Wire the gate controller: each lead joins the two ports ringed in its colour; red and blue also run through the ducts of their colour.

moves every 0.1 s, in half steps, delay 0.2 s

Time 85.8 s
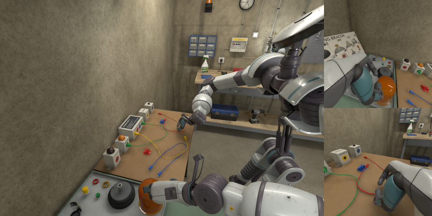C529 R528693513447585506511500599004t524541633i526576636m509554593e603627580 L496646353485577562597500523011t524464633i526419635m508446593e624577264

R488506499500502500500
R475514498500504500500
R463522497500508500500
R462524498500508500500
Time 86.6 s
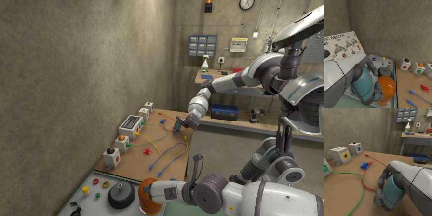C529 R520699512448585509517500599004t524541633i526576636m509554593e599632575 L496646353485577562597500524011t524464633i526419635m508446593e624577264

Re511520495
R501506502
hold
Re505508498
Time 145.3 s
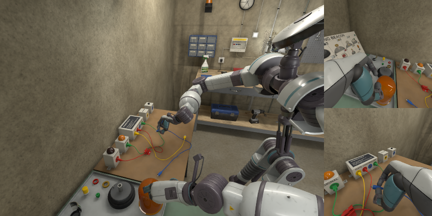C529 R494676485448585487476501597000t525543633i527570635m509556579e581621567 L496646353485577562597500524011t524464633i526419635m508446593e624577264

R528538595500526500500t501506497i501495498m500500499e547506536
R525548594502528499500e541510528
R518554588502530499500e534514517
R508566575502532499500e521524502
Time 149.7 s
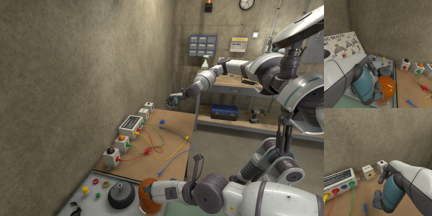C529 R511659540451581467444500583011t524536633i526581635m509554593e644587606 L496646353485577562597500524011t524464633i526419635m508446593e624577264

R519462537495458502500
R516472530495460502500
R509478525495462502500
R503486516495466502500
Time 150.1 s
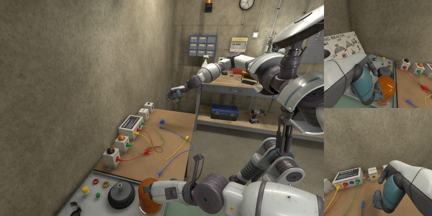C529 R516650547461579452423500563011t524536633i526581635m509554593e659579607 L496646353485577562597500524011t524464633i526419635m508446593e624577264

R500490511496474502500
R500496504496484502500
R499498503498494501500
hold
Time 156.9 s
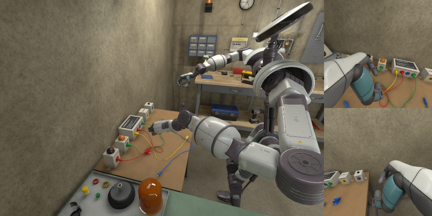C529 R543647619463576447418501558011t524536633i526581635m509554593e695577653 L494651452485580558597502524011t524464633i526419635m508446593e594614332

L551570615499426496500e503782739
L547566634499434496500e489726743
L543562646498444497500e479674736
L540558649496456498500e476626716
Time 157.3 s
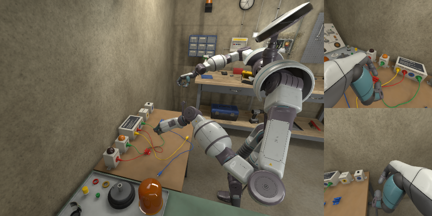C529 R544647618463576447418500558011t524536633i526581635m509554593e695577653 L499661465468581550585500553011t524464633i526419635m508446593e595656361

L532556637495466496500e477586684
L523552616496472498500e484556654
L516550602496472498500e490540638
L516556597496472498500e498534635
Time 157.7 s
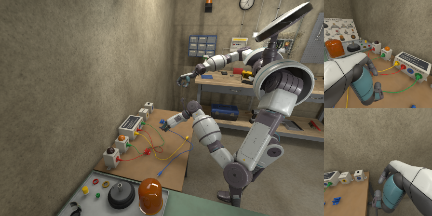C529 R543647619463576447418501558011t524536633i526581635m509554593e695577653 L505673491458582538566499575011t524464633i526419635m508446593e591676398

L513558597496470498500e502526635
L509562587496468498500e507520627
L504558572498466497500e509514616
L500550548498470497500e509508590
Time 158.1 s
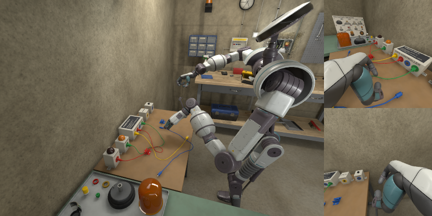C529 R544647619463577447418501558011t524536633i526581635m509554593e695577653 L508685509452584527549500587011t524464633i526419635m508446593e592682425

L498538525499478498500
L495518510500488500500
L497508502
hold
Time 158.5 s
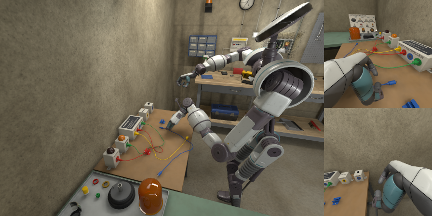C529 R544647619463576447418500558011t524536633i526581635m509554593e695577653 L508694518449585517531500595011t524464633i526419635m508446593e593683438

hold
hold
L487504506499498498500
L473508513
L457512521
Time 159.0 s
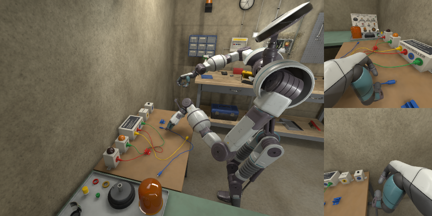C529 R544647619463576447418500558011t524536633i526581635m509554593e695577653 L507695518449585517531500595011t524464633i526419635m508446593e593683439

L452516522500498500500e477486527
L462518518e481488522
L473518513e490492514
L489524505e501498504
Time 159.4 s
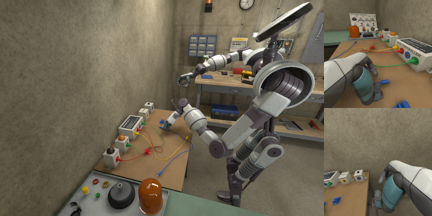C529 R544647619463576447418500558011t524536633i526581635m509554593e695577653 L499697522450585515529500596011t524464633i526419635m508446593e589680445

L497522502e503502501
L500516500
hold
L499506498t500501501
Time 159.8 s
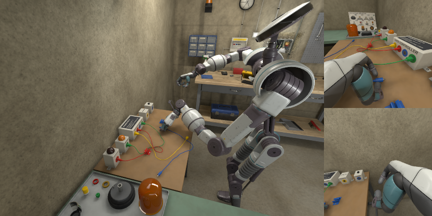C529 R544647619463576447418500558011t524536633i526581635m509554593e695577653 L497701524449585515529500596011t524464633i526419635m508446593e589680446

hold
Lt500499501i500502500
Lt499496501i500505500
hold
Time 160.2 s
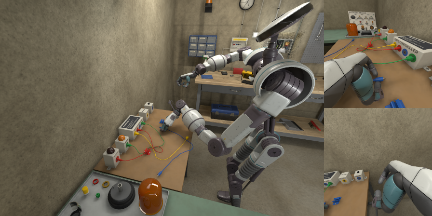C529 R544647619463576447418500558011t524536633i526581635m509554593e695577653 L497701523450585516529500596011t525464633i526419635m508446593e589680446

L499506498i500505500
Lt499498500i501505500
Lt499498500i501505500
Lt499497500i501505500
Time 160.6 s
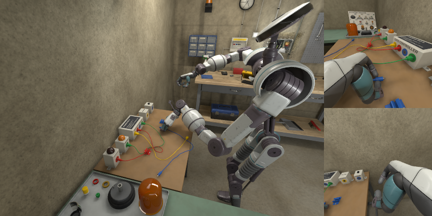C529 R544647619463576447418500558011t524536633i526581635m509554593e695577653 L497701524450585516529500596005t525461633i527425635m509446593e589680446

Lt499497500i500505500
Lt499499500i500502499
Lt500495498i501505497m500500497
Lt500490495i502509494m500501496
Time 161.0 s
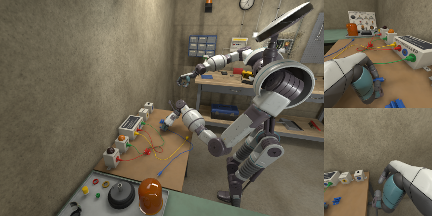C529 R544647619463576447418500558011t524536633i526581635m509554593e695577653 L497701524449585516529500596001t525459633i527430636m509446593e589680446

Lt500489495i502510494
Lt500488496i502511495m500500496
Lm500500496
L499502498m500500496
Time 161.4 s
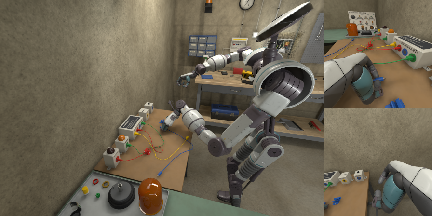C529 R544647619463576447418500558011t524536633i526581635m509554593e695577653 L497701524449585516529500596000t526458632i528431634m509446588e589680446

L499488498t500488495m500500496
L498474497500504500500
L495464496502514503500t500490495i501509495m500500496
L495468492504524507500t500493497i500506497m500500496
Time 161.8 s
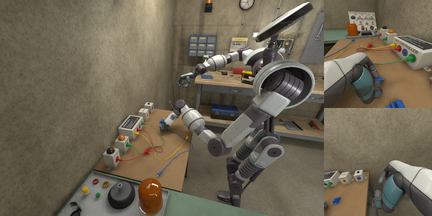C529 R543647619463576447418500558011t524536633i526581635m509554593e695577653 L496698523450585517531500595000t525458633i528431635m509446583e589680445

L493474486507532510500t500494497i501505497m500499497e493500423
L491480482507538510500
L487486480507540510500t500493497i501506497m500498499
L485492481509540511500t501492496i501508496
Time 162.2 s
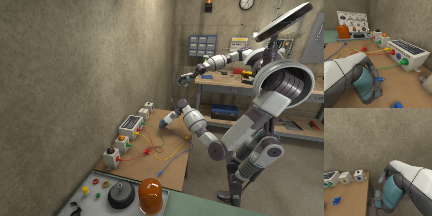C529 R544647619463576447418500558011t524536633i526581635m509554593e695577653 L495693522449581529549499587000t525458633i527431635m509445579e587680432

L482494480511538510500t501490496i501509496e499488400
L482496480511540510500t501489495i502510495e497480397
L483500478512540507500t501488494i502511494e498476398
L483504478512540507500e499474400
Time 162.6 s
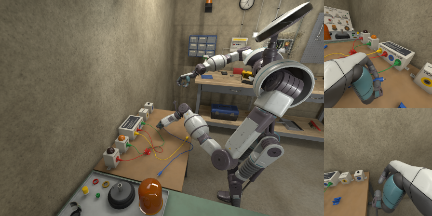C529 R544647619463576447418500558011t524536633i526581635m509554593e695577653 L491691519454576547571499571000t525458633i527431635m509444579e587677413

L482506480513540506500t501487494i502512494e495470405
L482506483513540506500e493464409
L484504487515540505500e490460416
L486506490515540505500e486456423
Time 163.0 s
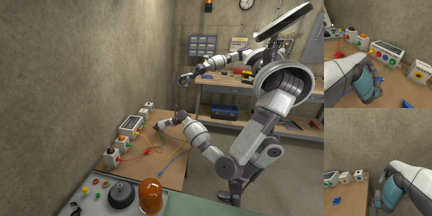C529 R544647619463576447418500558011t524536633i526581635m509554593e695577653 L489692516467570563587498549000t525458633i527431635m509444579e586672395

L488506493514540503500e480452432
L489506498516540502500e472448442
L495504508514540500500e465444454
L502506518514540500500e454442466
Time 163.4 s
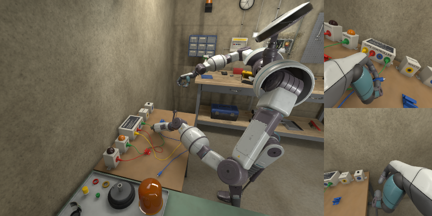C529 R544647619463576447418500558011t524536633i526581635m509554593e695577653 L487693516487562577598497519000t525458633i527431635m509444579e582662381

L507502533513540498500
L512506544512540497500
L514504551512538497500
L513504549512536497500
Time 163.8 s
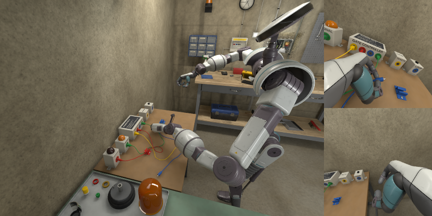C529 R544647619463576447418500558011t524536633i526581635m509554593e695577653 L490693522507556582600496495000t525458633i527431635m509444579e571651377

L511504538509530496500e421420518
L504500524506520498500e439432516
Le463456510
L499498503500504500500e481476503
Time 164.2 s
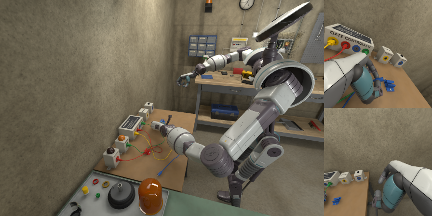C529 R543647619463576447418501558011t524536633i526581635m509554593e695577653 L493694530524550583597495474000t525458633i527431635m509444579e557637381

Lt501488495i502511494e492492503
Lt500492497i501508497
Lt500493497i501506497
hold
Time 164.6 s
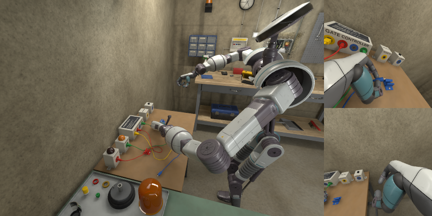C529 R544647619463576447418500558011t524536633i526581635m509554593e695577653 L493694531526550583596495473000t525458633i527431636m509444579e554634381

hold
hold
L505502518503504501500
L508504538503506501500
L511504553501508502500
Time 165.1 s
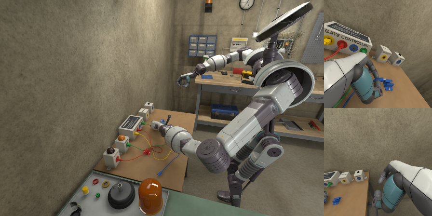C529 R544647619463576447418500558011t524536633i526581635m509554593e695577653 L493694531526550582596495473000t524458633i527431636m509444579e554634382

L513506556500508500500
L514504555500506500500
L513502553500506500500
L514502551
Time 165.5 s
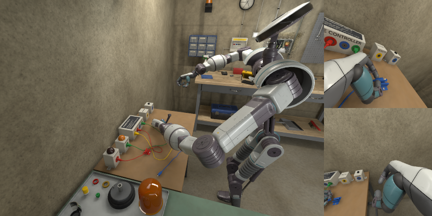C529 R543647619463576447418500558011t524536633i526581635m509554593e695577653 L496695541530549582594496467000t524458633i527431636m509444579e549633391

L512498552501504502500
L515504552500504500500t501492497i502508496
L512500554t501493497i501506497
L516502557498498501500
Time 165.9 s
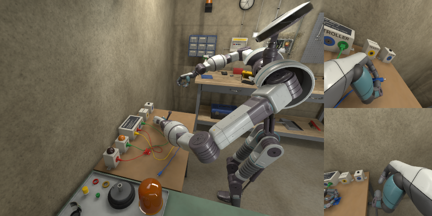C529 R544647619463576447418501558011t524536633i526581635m509554593e695577653 L499695552533549581593497464000t524458633i527431636m509444578e547635399

L517506556494496502500
L514508551486488507500i501507497
L512510547479482509500t501491496i502508496
L509512539475472509500t501490496i502509495e570594559
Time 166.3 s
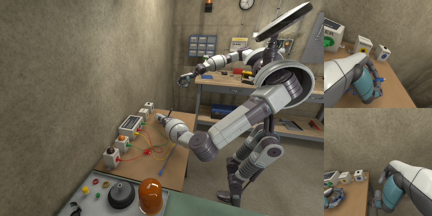C529 R544647619463576447418501558011t524536633i526581635m509554593e695577653 L501695563532552579594496465001t524458634i527431636m509444578e553647408

L504504536475468509500t501489495i502510494
L505504533477466508500t501487494i502512493
L504504531477464505500t501486494i502513493
L501500535483462499500
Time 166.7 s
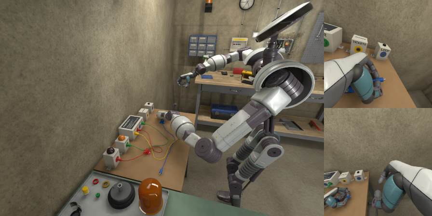C529 R544647619463576447418500558011t524536633i526581635m509554593e695577653 L502698571515566574599497483000t524458634i527431636m509444578e565663420

L500500540488460493500
L497500540492460488500e526520591
L495498539494460487500
L491498537496462486500
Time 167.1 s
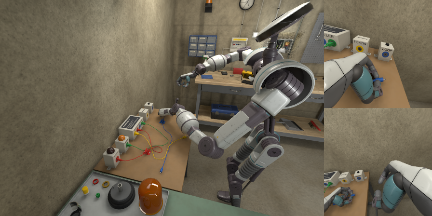C529 R544647619463576447418500558011t524536633i526581635m509554593e695577653 L502699578497573568599492512000t524458634i527431636m509444578e572670437

L491500534496462486500
L488498529497460485500
L487498528497460485500e509488583
L485498524500462486500e485470569
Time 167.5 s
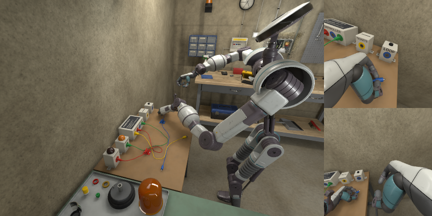C529 R543647619463576447418500558011t524536633i526581635m509554593e695577653 L499698585488575564591482538000t524458634i527431636m509444578e576671455

L483496521500462486500e465456556
L481494515500462486500e458448549
L483496514502462484500e457448547
L482492509503462486500e458446542
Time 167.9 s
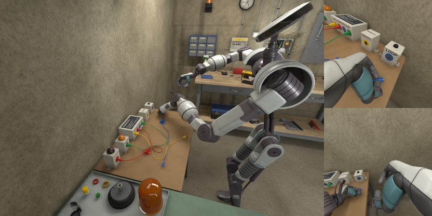C529 R544647619463576447418500558011t524536633i526581635m509554593e695577653 L496698589480576561577474558000t524458634i527431636m509444578e571663467

L481490508505462485500e461446540
L483488504506462487500e464446536
L483490499507462486500e465448530
L486486497507464486500e467450526
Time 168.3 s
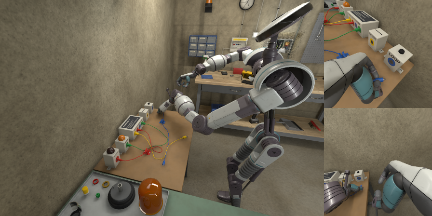C529 R544647619463576447418500558011t524536633i526581635m509554593e695577653 L492697591472577558556465575000t524458634i527431636m509444578e564653475

L485484495507464486500e469450522
L487484492508464487500e473456517
L491484489508466490500e478466514
L493486490506474491500e484476508
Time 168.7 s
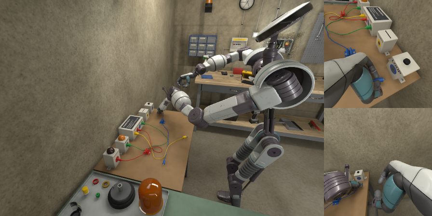C529 R543647619463576447418500558011t524536633i526581635m509554593e695577653 L489694590464576554532456584000t524458634i527431636m509444578e557643479

L496488493506482494500e489482505
Lt502490495i502510495e490484499
Lt501494497i501506497
L499500498499500498500e493490500
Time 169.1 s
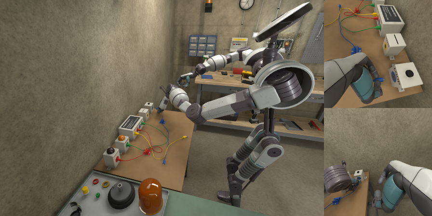C529 R543647619463576447418500558011t524536633i526581635m509554593e695577653 L488691588458575551514450585000t524458634i527431636m509444578e555639480

Le494494499
hold
L503502501500500500500
hold
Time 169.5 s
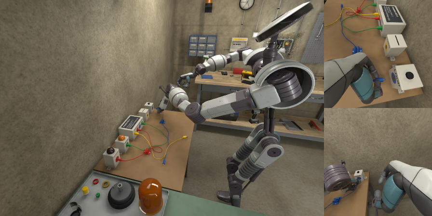C529 R544647619463576447418500558011t524536633i526581635m509554593e695577653 L488691588459576551514450586000t524458634i527431636m509444578e554638479

L498500501
L489502502499498503500
L482502505502496506500
L478502507503496508500
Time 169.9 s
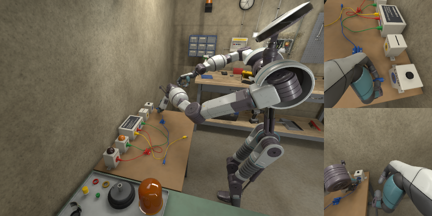C529 R544647619463576447418500558011t524536633i526581635m509554593e695577653 L488691588459576551514450586000t524458634i527431636m509444578e554638480

L478502507503496508500
L482500505
L484500505
L486500504
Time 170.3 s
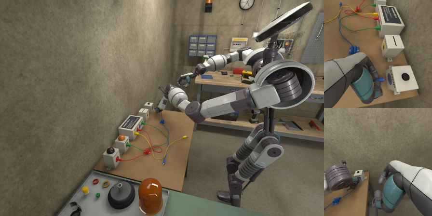C529 R544647619463576447418500558011t524536633i526581635m509554593e695577653 L483692589454573550514450585000t524458634i527431636m509444578e554637482

L486500504e494486509
L487500502e492484505
L489498502e493486504
L492500503t502492497i502508496
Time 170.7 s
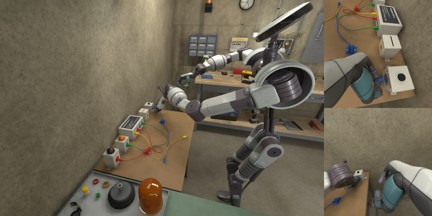C529 R544647619463576447418500558011t524536633i526581635m509554593e695577653 L480692590453573550514450585000t524458634i527431636m509444578e554635484

L494500502t503491496i502509495
Lt503490496i502510495
Lt503489495i502511494
Lt503485493i503515492
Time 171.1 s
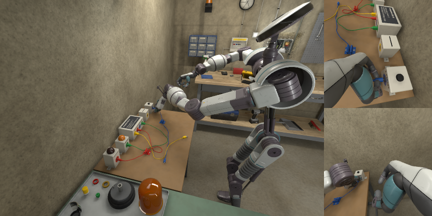C529 R544647619463576447418500558011t524536633i526581635m509554593e695577653 L480691590453573550514450585000t524458633i528431636m509444578e553634484

L489502502t504477487i504522485m500501501
L483502504t505473485i506525483e497486509
L479502504t505473484i506525482e493480512
L479500504e492480510
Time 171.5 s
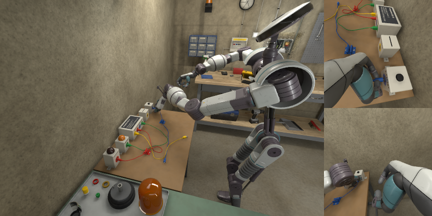C529 R544647619463576447418500558011t524536633i526581635m509554593e695577653 L479692590453573551514450585000t524457633i527431636m509444579e553633485

L481500503i506526482m500499499
Lt505474485
hold
hold
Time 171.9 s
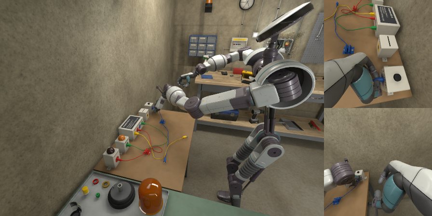C529 R544647619463576447418500558011t524536633i526581635m509554593e695577653 L478691591453573550514450585000t523457633i527431636m509444579e552631485

L493502500
L496502498t504480489i505520487
L497502499t501493497i501508496
Lt500501500i500499500
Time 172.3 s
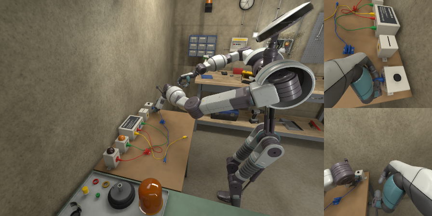C529 R544647619463576447418500558011t524536633i526581635m509554593e695577653 L478691591453572551514450585000t523457633i527431636m509444578e552631485

hold
L497502499t500501500i500499500
Li500499500
Lt501503500i500497500
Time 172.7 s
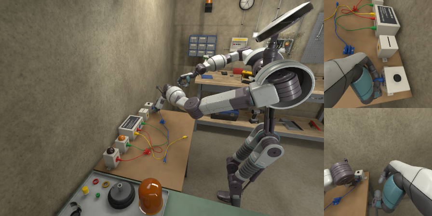C529 R544647619463576447418500558011t524536633i526581635m509554593e695577653 L478691591453572550514450585002t522459633i527429636m509444578e552631485

Lt501506500i499492500m500501504
Lt502506499i499493499m500502509
Lt501503500i499496499m500502509
L500496500t501499500m500501509e506506501
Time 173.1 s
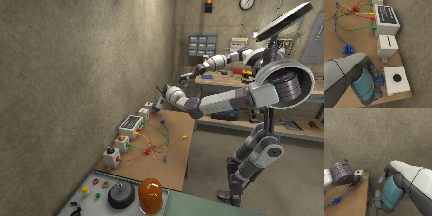C529 R544647619463576447418501558011t524536633i526581635m509554593e695577653 L478692590453573550514450585009t523464633i526423636m509445583e552632485

L506484498t500497500i500501500m500500506
L517472496t500501500i500497500
L527458494t500501500e497512481
L537450490e501520480
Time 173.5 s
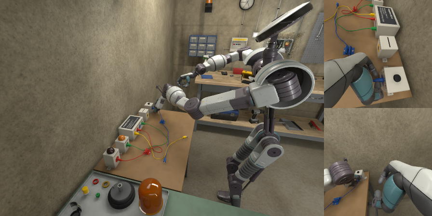C529 R544647619463576447418500558011t524536633i526581635m509554593e695577653 L479689590453573550514450585009t524463633i526422635m509446592e552632484

L547442488m500500501e505524478
L552438488e506522480
L544452488e505520485
L531466492e505514492
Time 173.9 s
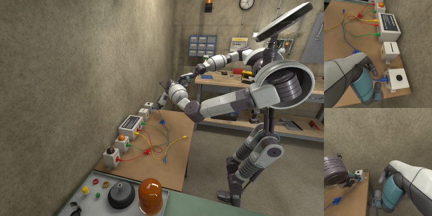C529 R543647619463576447418500558011t524536633i526581635m509554593e695577653 L488677588453572551514450585011t524464633i526419635m509446593e553637479

L517484496
L506492501
hold
hold
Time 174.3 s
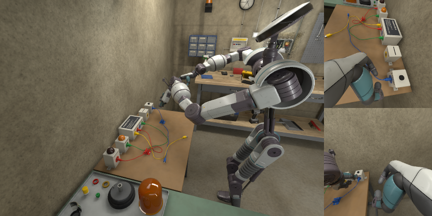C529 R544647619463576447418500558011t524536633i526581635m509554593e695577653 L492673586453573550514450585011t524464633i526419635m509446593e553639478

hold
hold
L501500497498506501500e491494489
L501500494497516499500e482490476
L501500487496526501500e473486458
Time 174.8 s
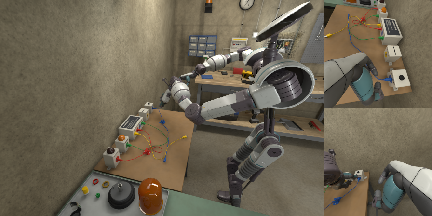C529 R544647619463576447418500558011t524536633i526581635m509554593e695577653 L492673587454573551515450585011t524464633i526419635m509446593e553638477

L502502482494532502500e478496452
L504502476492538503500e482504443
L506502470492540503500e482508435
L507500460492540503500e477504424
